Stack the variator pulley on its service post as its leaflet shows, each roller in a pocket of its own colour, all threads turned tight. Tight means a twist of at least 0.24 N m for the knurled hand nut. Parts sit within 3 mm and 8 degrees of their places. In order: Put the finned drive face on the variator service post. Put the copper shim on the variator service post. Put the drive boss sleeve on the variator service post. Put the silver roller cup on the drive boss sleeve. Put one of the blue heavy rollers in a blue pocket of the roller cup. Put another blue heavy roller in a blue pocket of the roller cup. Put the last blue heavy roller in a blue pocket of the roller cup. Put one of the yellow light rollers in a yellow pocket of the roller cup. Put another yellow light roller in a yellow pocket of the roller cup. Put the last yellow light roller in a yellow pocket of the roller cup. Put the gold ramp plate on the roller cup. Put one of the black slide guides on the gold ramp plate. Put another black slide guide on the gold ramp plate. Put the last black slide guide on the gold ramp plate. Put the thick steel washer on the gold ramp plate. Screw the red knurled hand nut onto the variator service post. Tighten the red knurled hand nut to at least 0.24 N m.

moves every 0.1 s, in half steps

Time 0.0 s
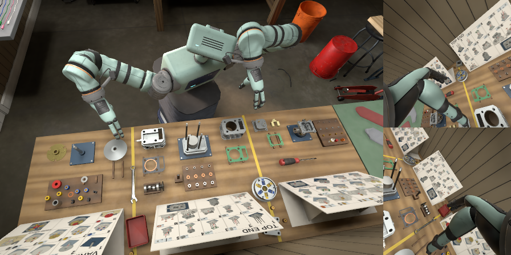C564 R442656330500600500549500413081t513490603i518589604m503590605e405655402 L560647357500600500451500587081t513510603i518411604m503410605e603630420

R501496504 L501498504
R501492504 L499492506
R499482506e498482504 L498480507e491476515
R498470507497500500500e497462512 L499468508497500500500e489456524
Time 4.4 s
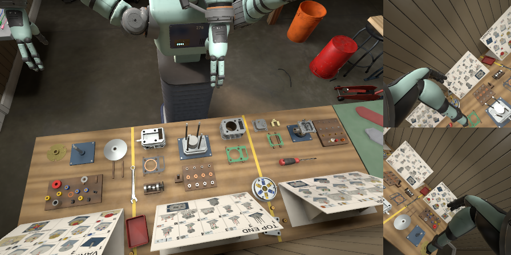C564 R398608361500600500514500401081t513490603i518589604m503590605e384596448 L518599344500600500485500599081t513510603i518411604m503410605e575576406

B505470501
B506461501
B507453500
B508446500
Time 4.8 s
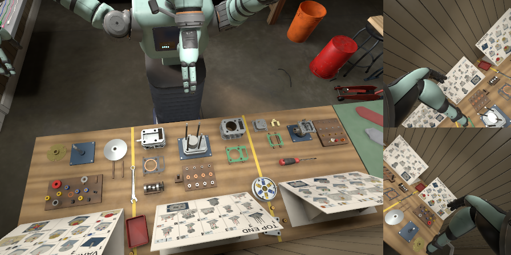C564 R379608354500600500514500401081t513490603i518589604m503590605e368596443 L498600338500600500485500599081t513510603i518411604m503410605e558576401

B509441500
B510439500
B510438500
B509437500
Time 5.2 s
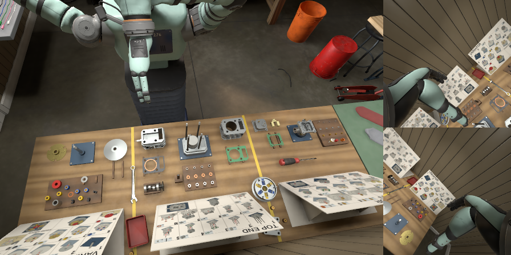C564 R352608346500600500514500401081t513490603i518589604m503590605e342596435 L472600329500600500485500599081t513510603i518411604m503410605e532576393

B509439499
B509442499
B508447500
B507454500
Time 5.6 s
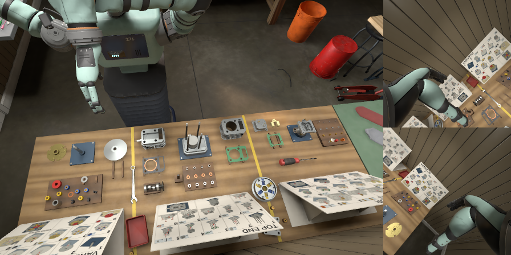C564 R327608339501600500514500401081t513490603i518589604m503590605e317596428 L447599322500600500485500599081t513510603i518411604m503410605e508576386

B506463500
B505471500
B503480500
B501491500
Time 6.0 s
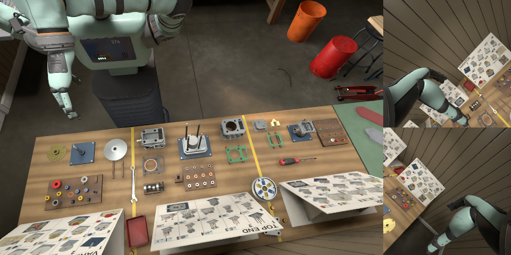C564 R316608335500600500514500401081t513490603i518589604m503590605e305595424 L436600318500600500485500599081t513510603i518411604m503410605e495576382

hold
hold
hold
hold
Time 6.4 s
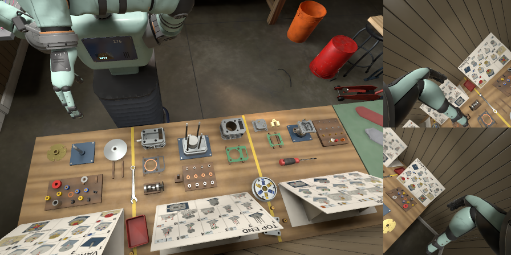C564 R318608336500600500514500401081t513490603i518589604m503590605e304595424 L438599319500600500485500599081t513510603i518411604m503410605e494576382

hold
hold
hold
hold
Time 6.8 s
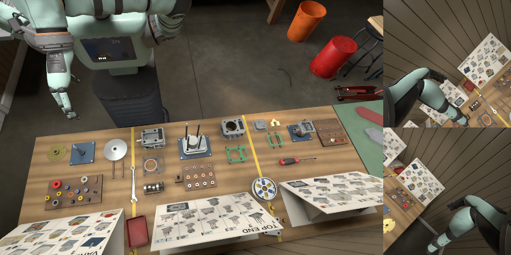C564 R316608335500600500514500401081t513490603i518589604m503590605e304596424 L436600319500600500485500599081t513510603i518411604m503410605e494576382

hold
R504500499
R500520484503500500500
R500546464507498502500e482518461 L498498501
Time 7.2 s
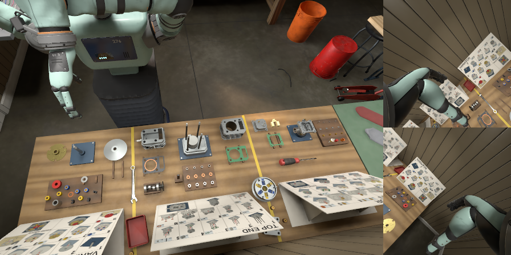C564 R317611333500600502514502401081t513490603i518589604m503590605e303596422 L437599319500600500485500599081t513510603i518411604m503410605e494576382

R507576444509498505500e473534437
R519604427511496507500e471546418
R535626419512492509500e473560404
R555644415509488508500
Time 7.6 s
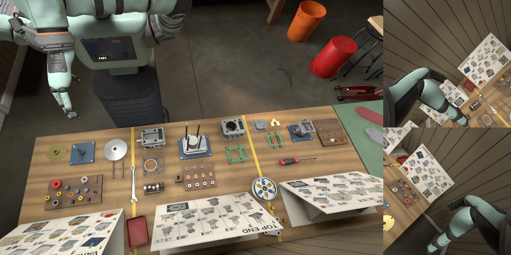C564 R320633319495599510518511402081t513490603i518589604m503590605e297606405 L436600318500600500485500599081t513510603i518411604m503410605e494576381

R578658418503486508500
R601662428499482506500
R622656445496480501500
R637642463492478496500e526616413
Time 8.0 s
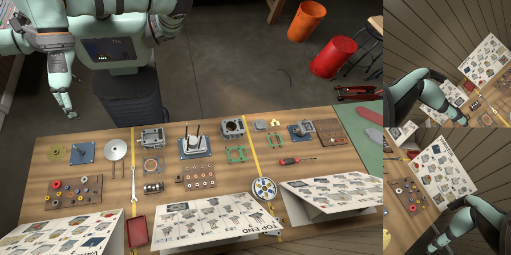C564 R345673301490599511532513406081t513490603i518589604m503590605e298628381 L436600318500600500485500599081t513510603i518411604m503410605e494576382

R642620480489478493500e536616426
R637596493489480489500e541606442
R623574504487484487500e541590458
R599548509490488487500e535568473
